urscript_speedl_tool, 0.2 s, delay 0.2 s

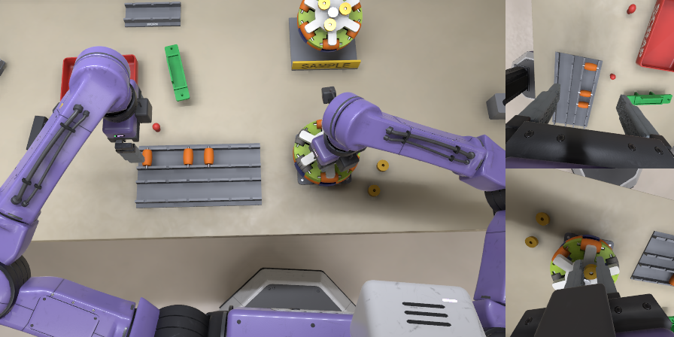R 158 866 274, 0 100 0, -91 0 -40, 24. L -219 787 307, 0 100 0, -3 0 100, 94. Base. Camera 963, 0 96 29, 100 0 0

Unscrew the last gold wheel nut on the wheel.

speedl(in_tool([-0.001, 0.019, 0.000, 0.00, 0.00, 1.87]), a=5) # right
rq_move(151) # right
speedl(in_tool([0.000, 0.000, 0.000, 0.00, 0.00, 0.00]), a=5) # left
rq_move(0) # left
set_base([0.000, 0.000, 0.00])
